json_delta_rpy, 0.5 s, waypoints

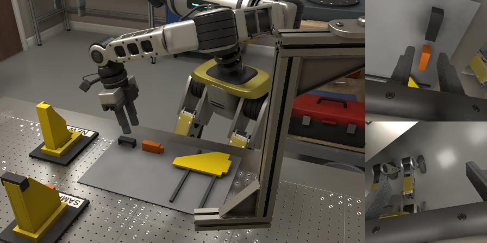R 345 -313 1119, 0 0 -100, 0 -100 0, 110. L 418 4 879, -8 24 -97, -94 -34 0, 34. Base. Camera 959 661 1422, -64 -55 -53, -66 75 0

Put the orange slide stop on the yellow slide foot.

{"right": {"position": {"x": 0.1, "y": 0.1, "z": 0.0}}, "left": {"position": {"x": -14.4, "y": 24.2, "z": -50.7}, "rotation": {"roll": 4.9, "pitch": 1.9, "yaw": 0.1}}}
